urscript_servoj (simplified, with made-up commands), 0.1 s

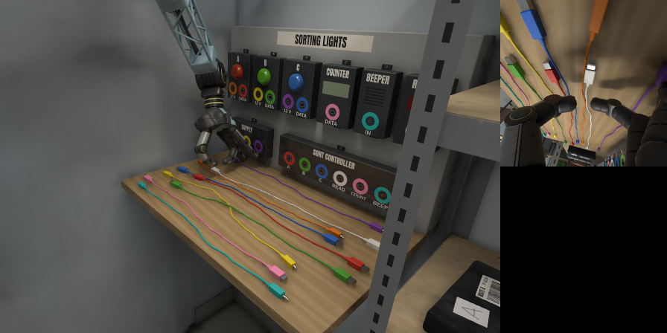R joints -22 75 7 64 -27 62 36, 769 256 39, -14 -38 -91, 98 7 -18, 22, tips 0 -24 158, 30 125 157, 0 21 160, -30 125 157. Torso joints 740. Camera 255 -535 447, 57 71 -40, 79 -62 3
servoj([-0.3861, 1.3066, 0.1236, 1.1171, -0.4706, 1.0790, 0.6311])
rq_move(219)
set_thumb([0.000, -0.024, 0.158])
set_index([0.030, 0.125, 0.157])
set_middle([0.000, 0.021, 0.160])
set_ring([-0.030, 0.125, 0.157])
set_torso([0.740])

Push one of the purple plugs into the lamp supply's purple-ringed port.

servoj([-0.3892, 1.3124, 0.1202, 1.1277, -0.4714, 1.0619, 0.6386])
set_index([0.030, 0.124, 0.157])
set_middle([0.000, 0.022, 0.160])
